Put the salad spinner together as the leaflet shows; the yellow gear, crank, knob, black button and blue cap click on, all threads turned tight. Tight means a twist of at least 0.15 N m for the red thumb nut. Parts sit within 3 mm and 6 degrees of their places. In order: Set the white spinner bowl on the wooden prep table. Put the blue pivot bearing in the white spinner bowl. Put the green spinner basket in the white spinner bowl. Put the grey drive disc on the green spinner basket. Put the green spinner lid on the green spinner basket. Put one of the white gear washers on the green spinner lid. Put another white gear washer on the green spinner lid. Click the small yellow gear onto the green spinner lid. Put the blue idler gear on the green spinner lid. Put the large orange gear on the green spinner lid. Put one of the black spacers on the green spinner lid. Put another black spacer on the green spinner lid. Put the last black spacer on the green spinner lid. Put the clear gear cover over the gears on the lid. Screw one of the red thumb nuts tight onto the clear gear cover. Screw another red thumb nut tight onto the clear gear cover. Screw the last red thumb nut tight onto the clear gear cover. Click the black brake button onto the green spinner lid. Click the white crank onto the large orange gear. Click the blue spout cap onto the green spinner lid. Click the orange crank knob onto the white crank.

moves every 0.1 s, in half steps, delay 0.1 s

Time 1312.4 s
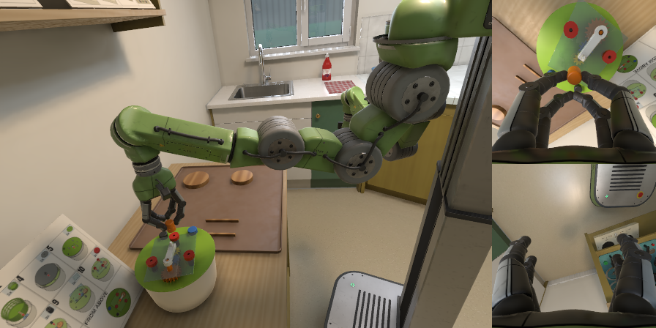C529 R606648533500600500453500412126t518426647i518574647m482574647r482426647e624612464 L436602378500600500419501441015t518516646i518485646m482494646r482504646e512557382

L491502481
L497502493
hold
hold
hold
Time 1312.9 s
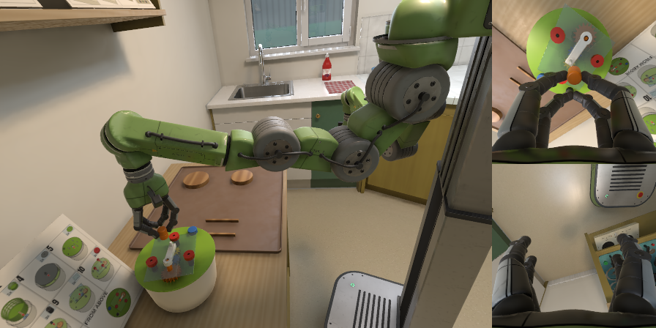C529 R606648533500600500453500412126t518426647i518574647m482574647r482426647e624612464 L433602374499600500419500441015t518516646i518485646m482494646r482504646e509556379

hold
hold
L504498501
L506498502
L505498504
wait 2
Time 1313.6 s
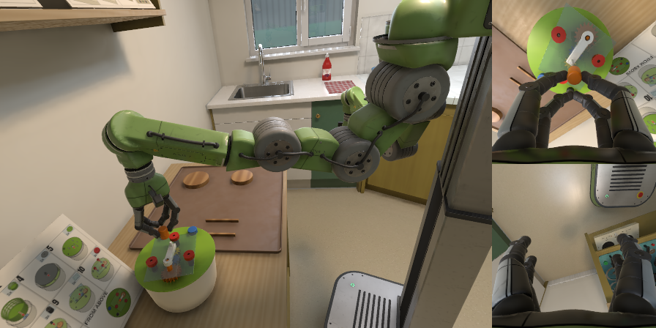C529 R606648533500600500453500412126t518426647i518574647m482574647r482426647e624612464 L434602375499600500419499441015t518516646i518485646m482494646r482504646e509556380

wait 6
L506498499
L508498496
L512500494
L512502494
L512502494
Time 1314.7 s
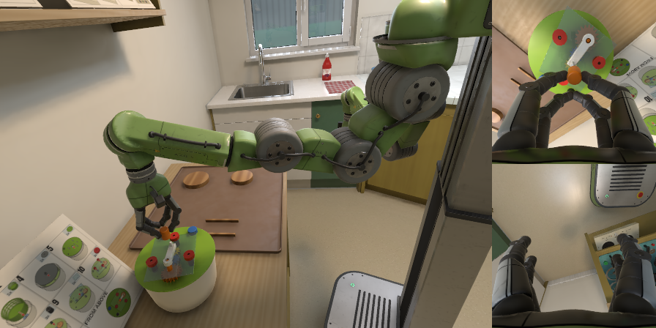C529 R606648533500600500453500412126t518426647i518574647m482574647r482426647e624612464 L435603374499600500419499441015t518516646i518485646m482494646r482504646e510557379

L511500495
L510502497500500497500
L507502497
L506502499
L504504501
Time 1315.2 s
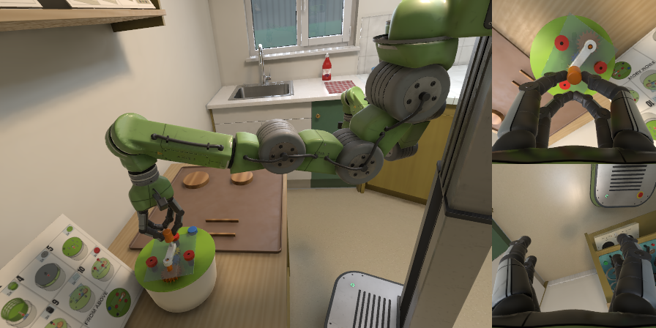C529 R606648533500600500453500412126t518426647i518574647m482574647r482426647e624612464 L436604373500600500419500441015t518516646i518485646m482494646r482504646e511558379

L504506501
L503510500
L503510500
L502510501
L503510502
